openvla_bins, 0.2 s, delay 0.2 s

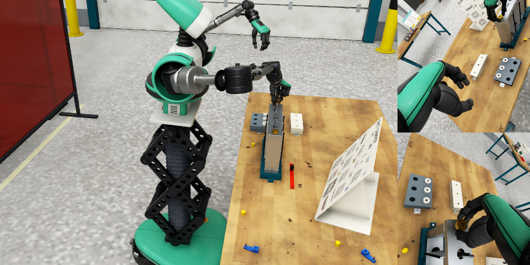R 353 -142 1881, 0 88 48, 63 -38 68, 18, tips 14 30 124, 24 63 125, 6 63 125, -10 42 57, -22 41 51. L 315 -446 2154, -1 88 48, -70 -35 63, 29, tips 15 -25 125, 24 -68 125, 7 -69 125, -10 -40 66, -22 -39 60. Base. Camera 1012, 0 -87 -49

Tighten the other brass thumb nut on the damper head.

128 127 128 127 197 166 7 128 128 128 128 128 128 128 128 128 128 128 128 128 128 128 128 128 128 128 128 128 77 128 128 128 128 128 128 128 128 128 128 128 128 128 128 128 128 128 128
